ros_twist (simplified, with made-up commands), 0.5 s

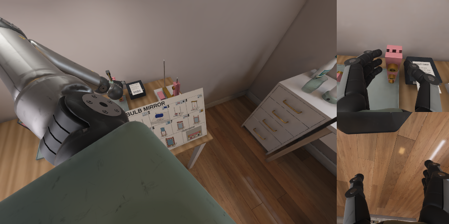R 92 -350 371, 0 -12 -99, 100 4 -1, 126, tips 0 -79 143, 23 77 145, 0 78 144, -23 78 145. L 268 772 933, 25 85 -47, 95 -30 -3, 50, tips 0 35 144, 23 -33 146, 0 -33 146, -23 -32 146. Base. Head 49 53. Camera 101 58 1487, 40 45 -80, 75 -66 0

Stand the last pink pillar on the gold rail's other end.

right_twist: {linear: {x: 0.000, y: 0.000, z: 0.000}, angular: {x: 0.00, y: 0.00, z: 0.00}}
right_gripper: {position: 0.126}
right_thumb: {thumb_x: 0.000, thumb_y: 0.000, thumb_z: 0.000}
right_index: {index_x: 0.000, index_y: 0.000, index_z: 0.000}
right_middle: {middle_x: 0.000, middle_y: 0.000, middle_z: 0.000}
right_ring: {ring_x: 0.000, ring_y: 0.000, ring_z: 0.000}
left_twist: {linear: {x: 0.001, y: 0.002, z: -0.002}, angular: {x: 0.00, y: 0.00, z: 0.00}}
left_gripper: {position: 0.032}
left_thumb: {thumb_x: 0.000, thumb_y: -0.021, thumb_z: 0.000}
left_index: {index_x: 0.000, index_y: 0.020, index_z: 0.000}
left_middle: {middle_x: 0.000, middle_y: 0.020, middle_z: 0.000}
left_ring: {ring_x: 0.000, ring_y: 0.020, ring_z: 0.000}
cmd_vel: {linear: {x: 0.000, y: 0.000}, angular: {z: 0.000}}
head: {pan: 0.00, tilt: 0.00}
